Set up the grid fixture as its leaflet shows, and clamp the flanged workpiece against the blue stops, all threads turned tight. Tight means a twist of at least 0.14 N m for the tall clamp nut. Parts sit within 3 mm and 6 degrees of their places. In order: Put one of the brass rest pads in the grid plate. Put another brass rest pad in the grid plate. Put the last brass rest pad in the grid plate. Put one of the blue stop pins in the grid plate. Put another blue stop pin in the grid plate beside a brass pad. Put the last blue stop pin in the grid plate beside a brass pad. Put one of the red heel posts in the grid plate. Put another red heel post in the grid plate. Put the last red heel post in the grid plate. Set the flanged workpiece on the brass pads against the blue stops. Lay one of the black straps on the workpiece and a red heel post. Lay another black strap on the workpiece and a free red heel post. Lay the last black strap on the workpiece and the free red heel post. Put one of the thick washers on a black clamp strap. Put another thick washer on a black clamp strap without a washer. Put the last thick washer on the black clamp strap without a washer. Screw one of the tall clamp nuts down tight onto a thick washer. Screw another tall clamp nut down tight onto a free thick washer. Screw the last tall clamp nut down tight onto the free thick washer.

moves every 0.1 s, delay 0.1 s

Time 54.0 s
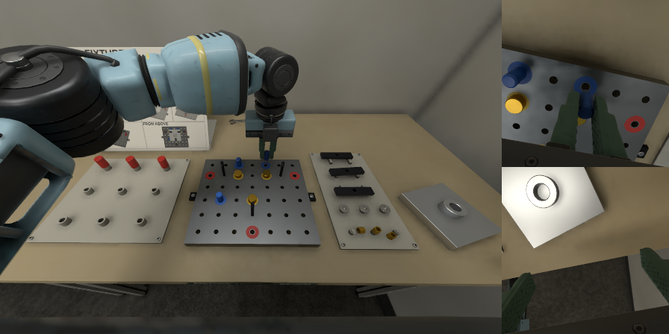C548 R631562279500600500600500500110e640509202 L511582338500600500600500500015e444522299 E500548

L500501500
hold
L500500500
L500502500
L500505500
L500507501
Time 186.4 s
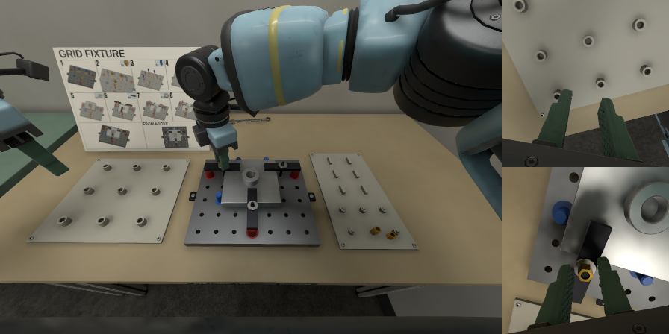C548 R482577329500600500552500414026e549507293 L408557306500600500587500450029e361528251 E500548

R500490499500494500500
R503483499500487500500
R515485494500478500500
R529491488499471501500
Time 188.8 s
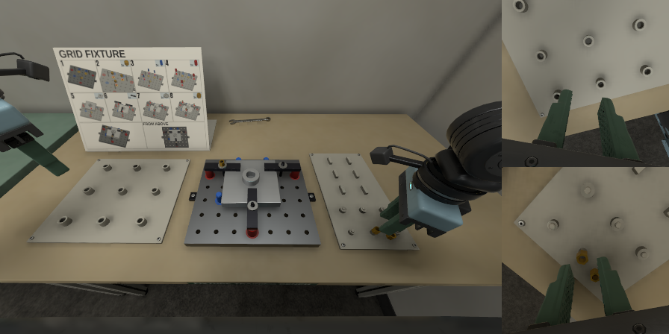C548 R571583289500600500551500586026e638527252 L408557306500600500587500450029e361528251 E500548

R500501500500500500500
R500500500
R500501500500500500495
R498507499
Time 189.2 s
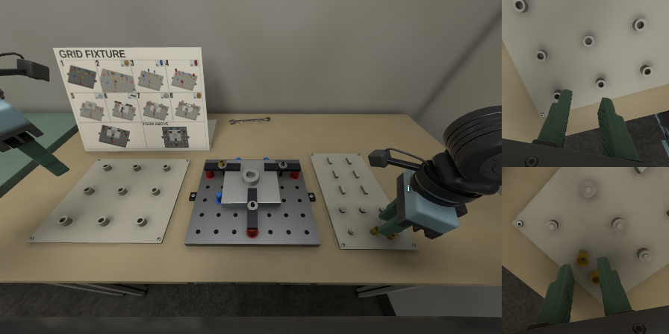C548 R571584289500600500551500586025e638527252 L408557306500600500587500450029e361528251 E500548

R497514498
R498515499
R499513500
R500508500
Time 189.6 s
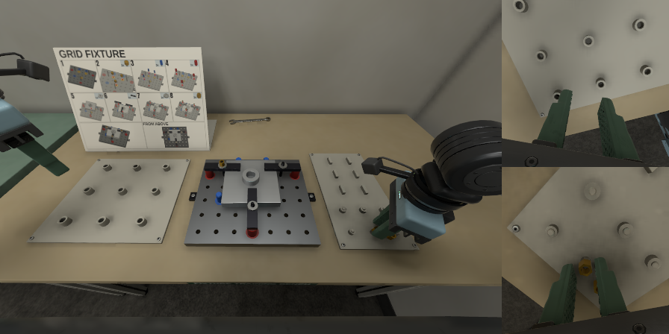C548 R570590289500600500551500586021e638529253 L408557306500600500587500450029e361528251 E500548

hold
hold
R500499500500500500479
hold
R500500500
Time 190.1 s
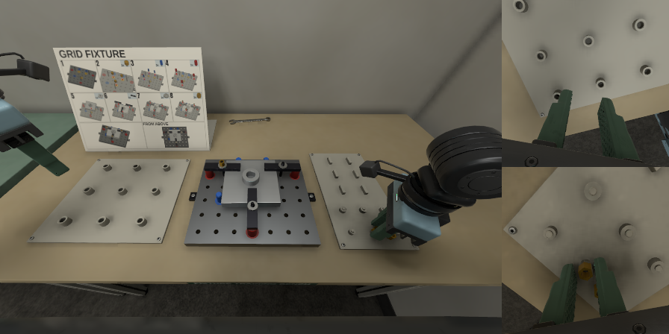C548 R570590289500600500551500586013e638530253 L408557306500600500587500450029e361528251 E500548

hold
R500499500
R500491500500498500500e499492499
R500480500500495500500e498490499
R500468500500488500500e499490498
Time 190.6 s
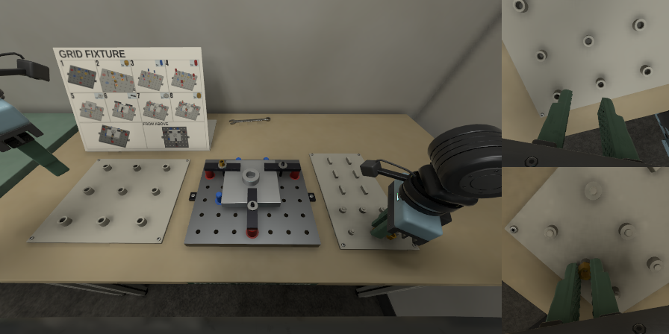C548 R570589289500600500550500586012e638528253 L408557306500600500587500450029e361528251 E500548

R499462501500481500500e497487500
R494466506500475500500e495485506
R488474510500469500500e489486515
R480485516500463500500e484488524
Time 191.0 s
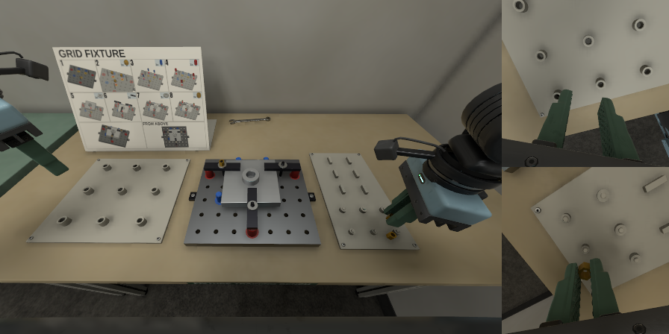C548 R568573290500600500520500598012e635521255 L408557306500600500587500450029e361528251 E500548

R474494521500458500500e479490531
R472499523500456500500e477493532
R471500523500455501500e476497531
R471500523500455501500e475497529
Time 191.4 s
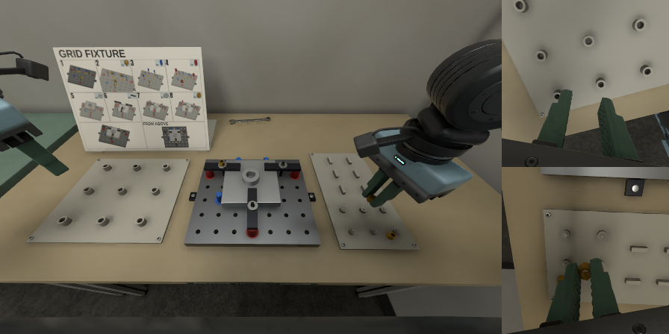C548 R557570299500600500459501591012e626518268 L408557306500600500587500450029e361528251 E500548

R471500523501455501500e473499528
R471501523501456501500e473500526
R470501523500455501500e472501525
R470500523500455501500e471503524
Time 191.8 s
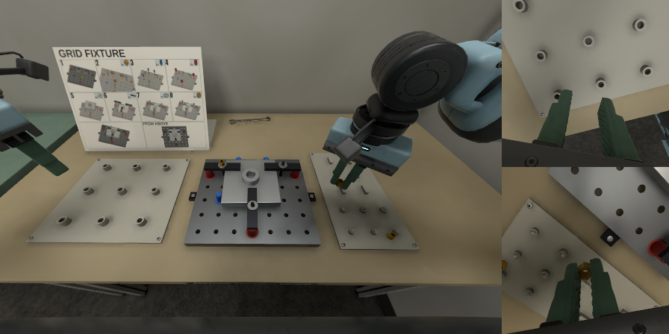C548 R546570308500600499415500553012e617518278 L408557306500600500587500450029e361528251 E500548

R471500523501456501500e471505522
R471500523501456501500e470503520
R471500523501455500500e469504519
R473501522501455500500e471504516
